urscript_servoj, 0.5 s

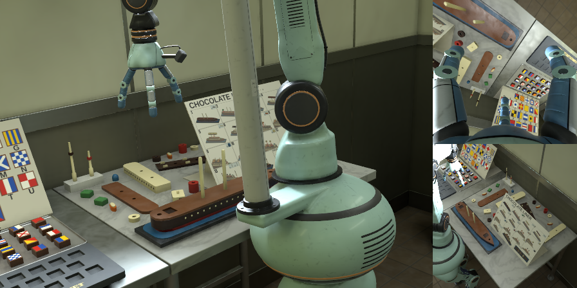R joints -43 -6 117 -4 65 -45, 259 231 1160, 0 0 -100, 0 100 0, 142, tips 0 -82 147, 71 41 147, -71 41 147. Torso joints 304. Base. Camera -785 879 1430, 74 -60 -30, -64 -76 -6
servoj([-0.7537, -0.0966, 2.0387, -0.0764, 1.1264, -0.7872])
rq_move(0)
set_thumb([0.000, -0.082, 0.147])
set_index([0.071, 0.041, 0.147])
set_middle([-0.071, 0.041, 0.147])
set_torso([0.304])
set_base([0.000, 0.000, 0.0000])

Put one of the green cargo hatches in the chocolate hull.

servoj([-0.6251, 0.1039, 1.8322, -0.0669, 1.1250, -0.8924])
rq_move(63)
set_thumb([0.000, -0.064, 0.147])
set_index([0.051, 0.030, 0.147])
set_middle([-0.051, 0.030, 0.147])
